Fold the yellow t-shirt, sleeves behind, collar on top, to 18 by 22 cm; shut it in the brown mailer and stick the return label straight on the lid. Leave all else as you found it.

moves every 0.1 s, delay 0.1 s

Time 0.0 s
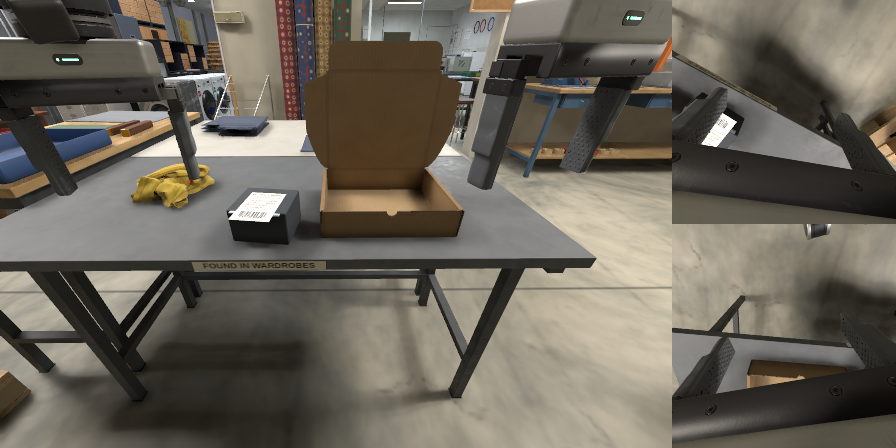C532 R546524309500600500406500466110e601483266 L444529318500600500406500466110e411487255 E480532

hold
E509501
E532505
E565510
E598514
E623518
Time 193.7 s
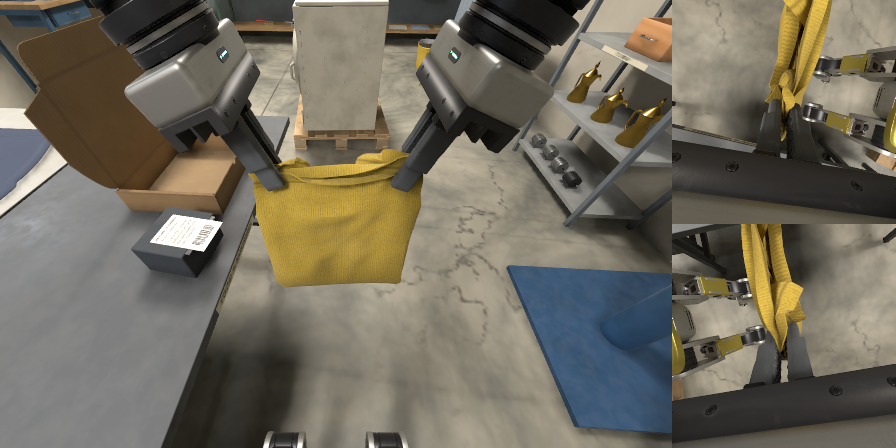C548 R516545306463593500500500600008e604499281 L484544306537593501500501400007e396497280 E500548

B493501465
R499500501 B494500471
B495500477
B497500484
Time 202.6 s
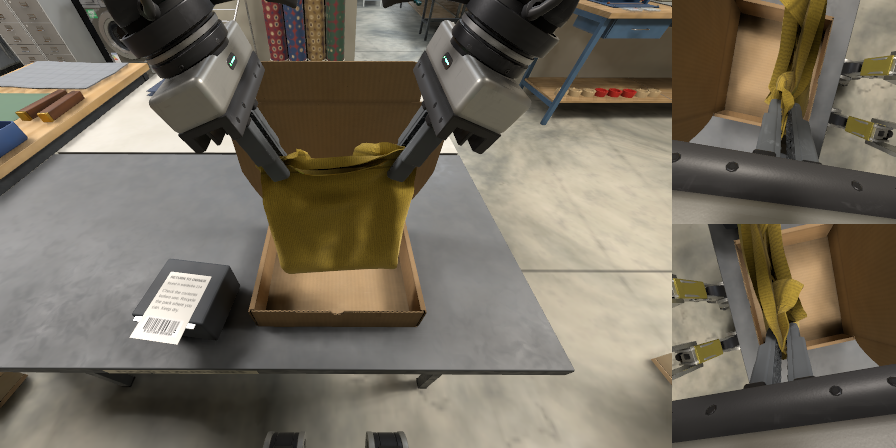C548 R516547314462592511500488599008e604501281 L484547314538592511499512401007e397498281 E500548

R500512523509500500500 L500511523510499500500
R500511523509500500500 L500512524510499500500
R500511523510500500500e498502502 L500511523510500500500e502502503
R500511523510500500500 L500511523510500500500e502502503
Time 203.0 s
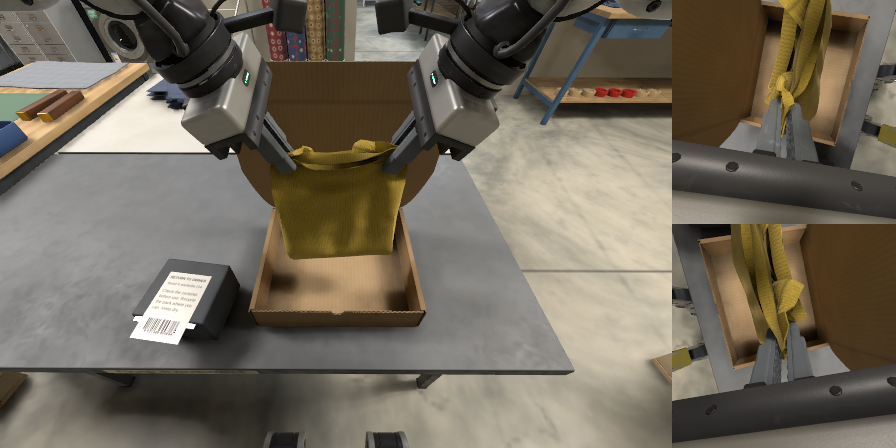C548 R516552323463590524500474597008e604503283 L485552324537590524500526403007e397499283 E500548

R501512521509500500500 L500512521509500500500e502504504
R501514518509500500500 L500515518508500500500e501505504
R500516517508500500500 L500516517508499500500
R500515517508500500500 L500515517508499499500
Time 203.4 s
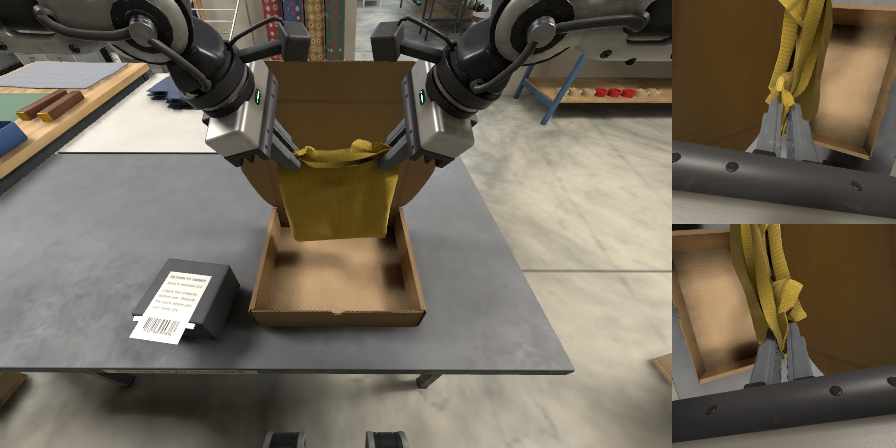C548 R517557332463586536500462592008e603504284 L485557332537586535499538408007e398501284 E500548

R500515518508500500500 L500515518508500499500
R500515516508500500500 L500514517508500500500
R500513511 L500513511
R501511505 L500511505502500500500
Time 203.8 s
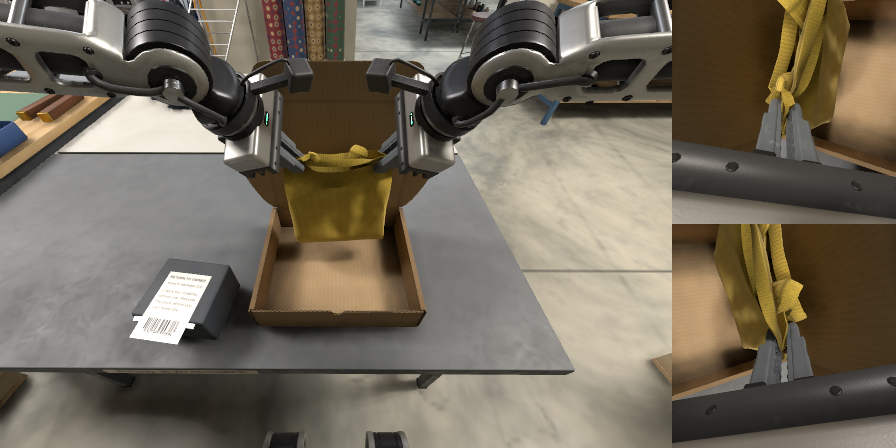C548 R517564340463581545500451587007e603508286 L485564340538581545499548412007e399504287 E500548

R500510503 L499510503501500500500
R500510503 L499510503
R500510503 L500509503
R501510503 L500510503
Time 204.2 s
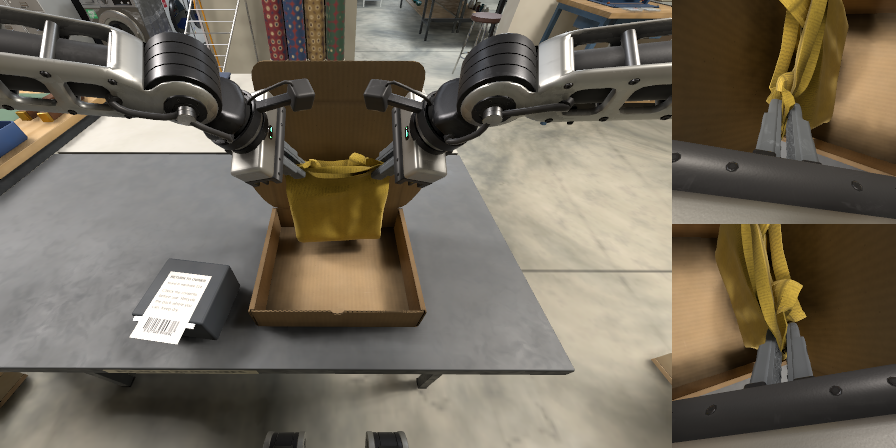C548 R516568342462580546500450587007e602510288 L484568342537580546499550413007e400507288 E500548

R501510503 L500510503
R500509503 L500509503
R500505501501500500500 L500505501
R500502500
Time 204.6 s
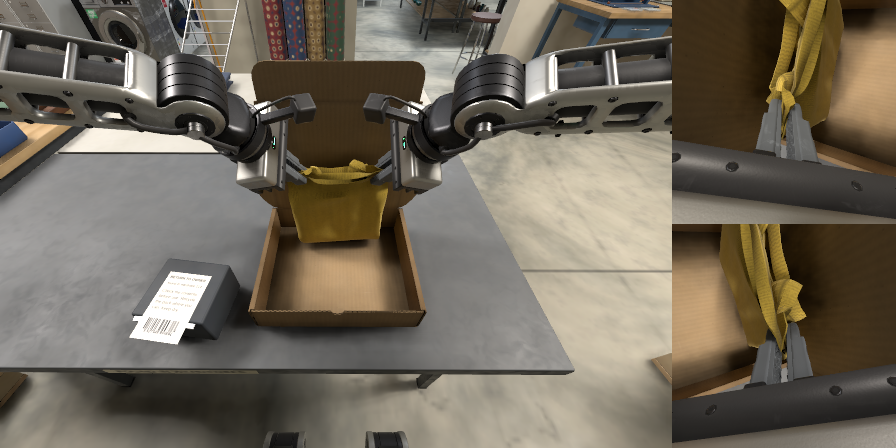C548 R517573343463580546500450587007e601513289 L485573343538580546500550413007e401509290 E500548

L500500500
hold
hold
hold
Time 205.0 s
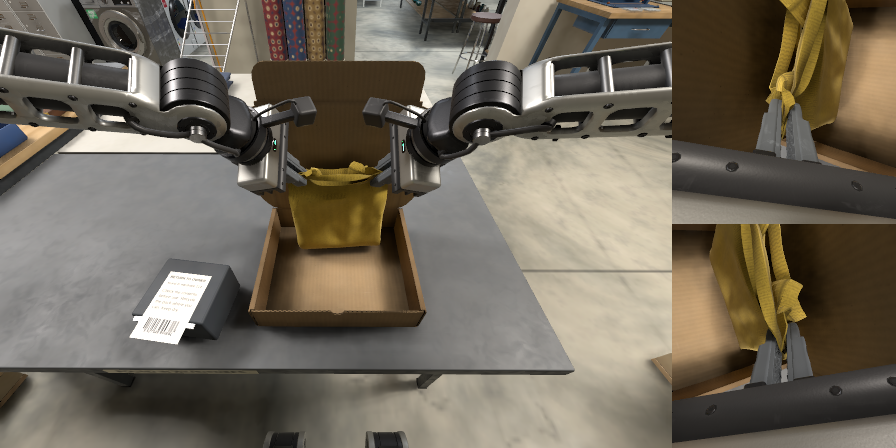C548 R517573343463580547500450587007e602513289 L485573343538580546500550413007e401509290 E500548

hold
hold
hold
hold
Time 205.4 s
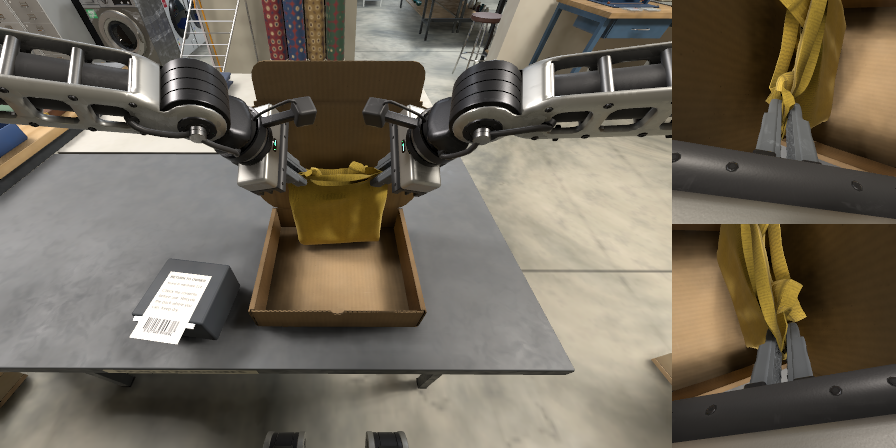C548 R517573343463580547500450587007e602513289 L485573343538580546500550413007e401509290 E500548

hold
R500498504502500500500 L500498504503500500500
R500496507505500500500e499497500 L500496507505500500500e500497500
R500495508506500500500 L500495509506500500500e501497500
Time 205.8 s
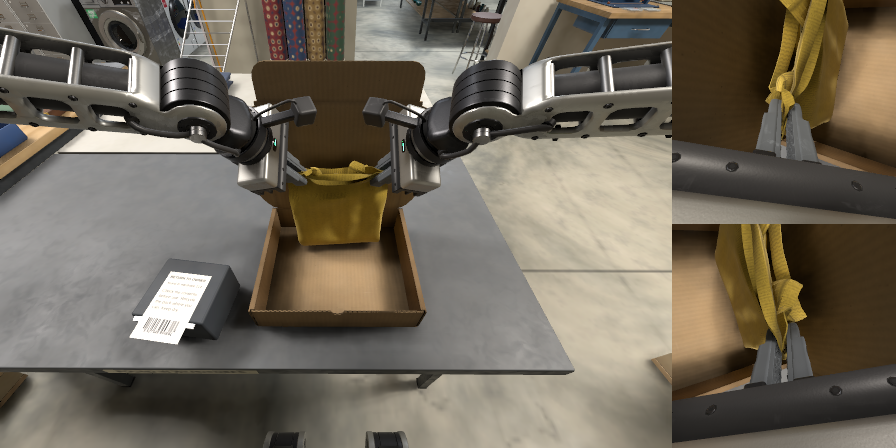C548 R517573344463580547500449586007e602513289 L485573344538580547499551414007e401509290 E500548

R500496508506500500500 L500496509506500500500
R500499508505500500500 L500499507505500500500
R500501507 L500501506504500500500
R500502505502500500500 L500502505503500500500
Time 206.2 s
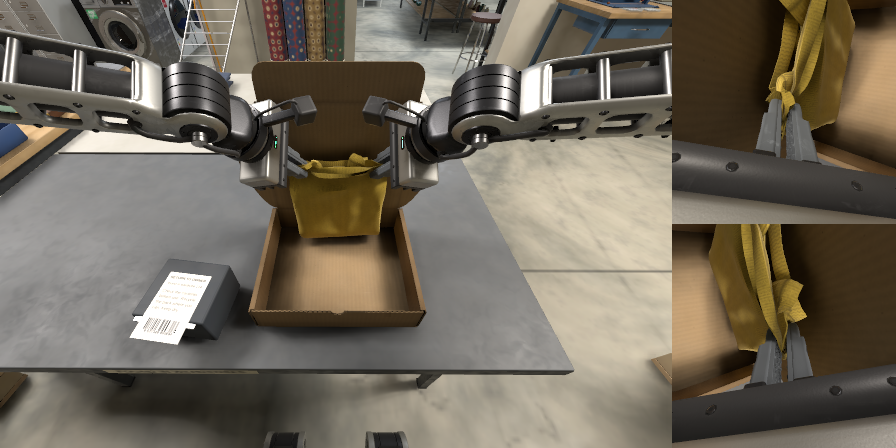C548 R517572347463576554500442582007e601513289 L485572347538576553499558418007e401509290 E500548

R500503504503501500500 L500503505502500499500
R501505503 L500505503
R500507501 L499506501501500500500
R500508500 L499507500
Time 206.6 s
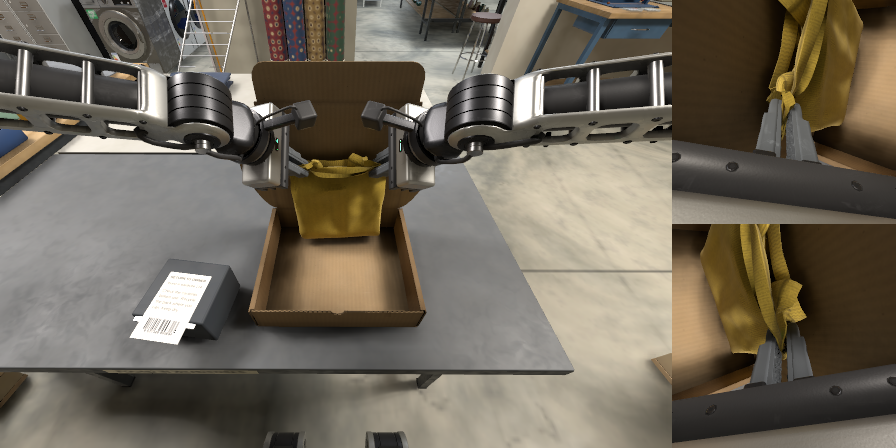C548 R517573349463574556501440580007e601514290 L485573349538574555499560420007e401511291 E500548

R500508498 L500508498
R500510495499500500500 L500511494499499500500
R500512491498500500500 L500512491
R500513488498500500500 L500512489498500500500
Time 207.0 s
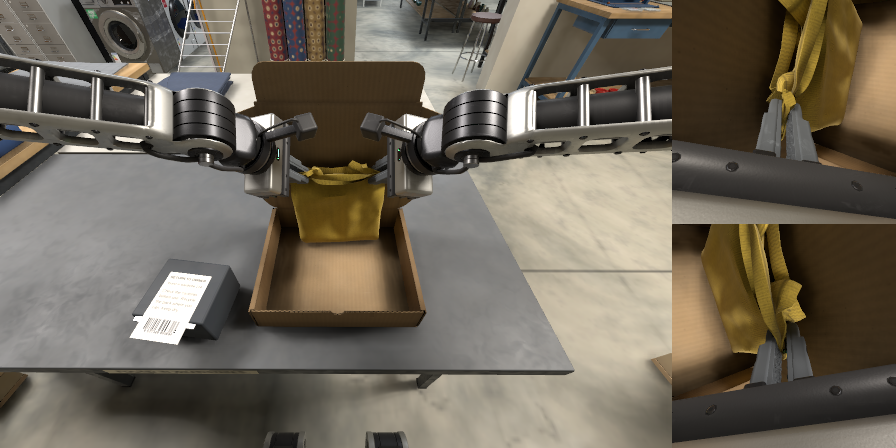C548 R516577348463574556501440580007e601517290 L485577348538574555500560420007e401513291 E500548

R500513488498500500500 L500512488
R501513488497500500500 L500513488497500500500
R500513487496499500500e500501500 L499513488496500500500e500501500
R500513487496500500500 L500513487496500500500
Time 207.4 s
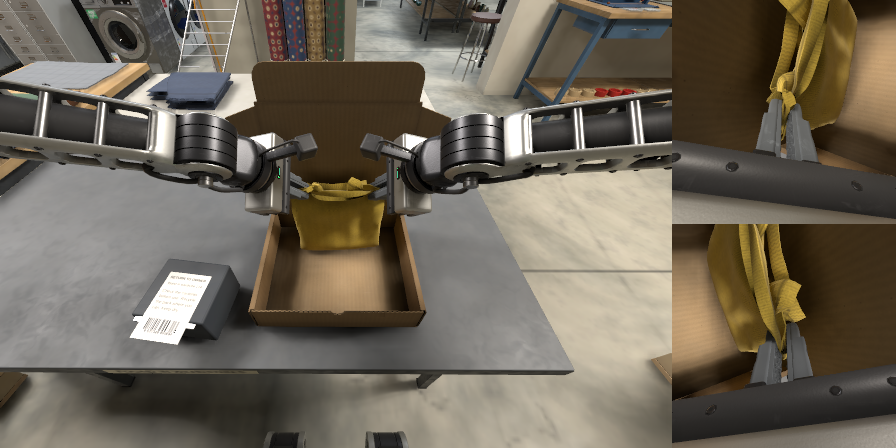C548 R517582343463576553501443582007e602519290 L485582343538576553500557418007e400516291 E500548

R500512487496500500500 L500513487496500500500
R500513487496500500500 L500514487496500500500
R500514487496500500500 L500513487496500500500
R500514487496500500500 L500514486496500500500
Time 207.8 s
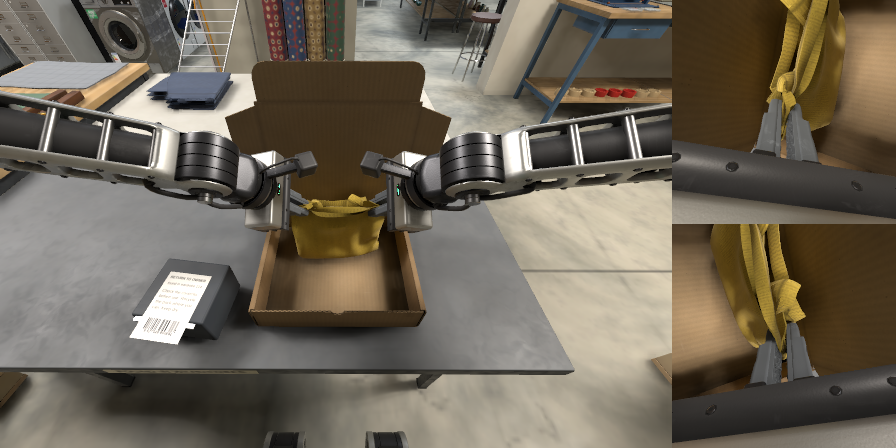C548 R516588337463579548501448586007e602521290 L485588338538579548500552414007e400517291 E500548

R500515486495500500500 L499515485495500500500
R500515484494500500500 L499515485495500500500
R500515484494500500500 L500516485494500500500
R500516485495500500500 L500516485494500501500
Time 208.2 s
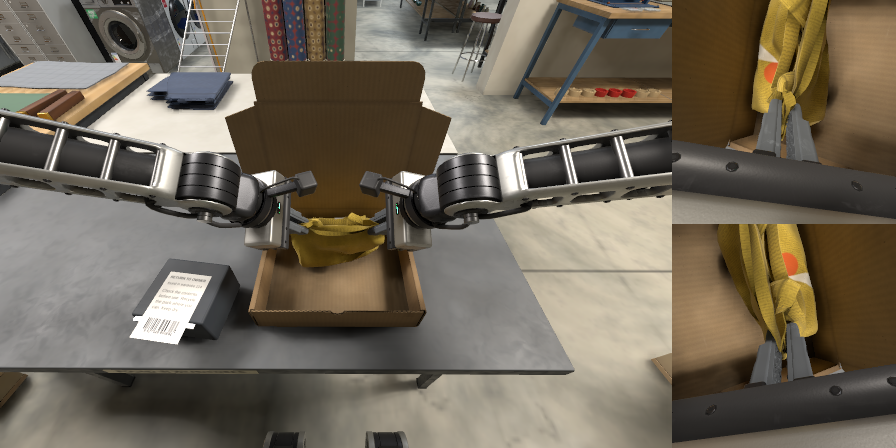C548 R516594331463583542501455589007e602524290 L484594331538582542500546411007e399520292 E500548

R500516485495500500500 L500515485495500500500
R500514486495500500500e497502502 L500514486495500500500
R500512487495500500500e497500502 L500512487495500500500
R499511488495499500500e499504501 L500512488495500500500
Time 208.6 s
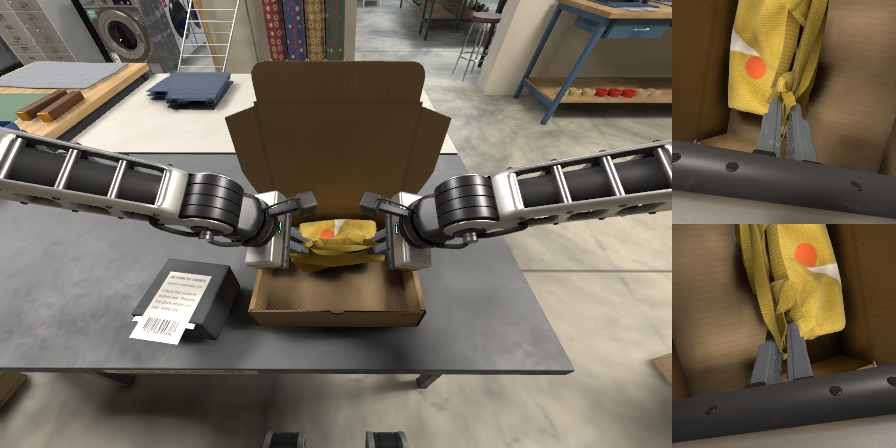C548 R517601325463586536501462592007e602526291 L484601325538585536499539408007e400524292 E500548

R500512488495500500500e499506501 L500512488495500500500e503502502
R500511489495500500500e498506501 L500511489495500500500
R500511489495500500500e499505501 L500511489495500500500
R500510490496500500500 L499511490496500500500
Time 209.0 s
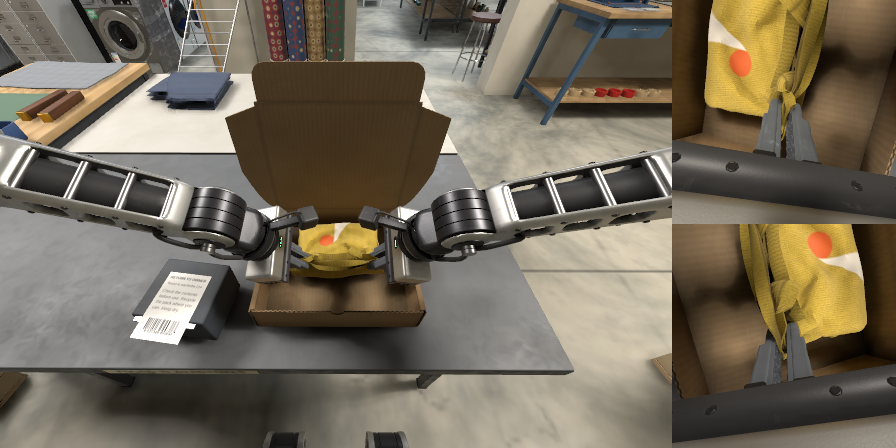C548 R516606320463588530501468595007e602528291 L485606320538588529499532405007e400525293 E500548

R500509491497500500500 L499509491497500500500
R500508492497500500500 L500508492497500500500
R500508493 L500508493497500501500
R500505496
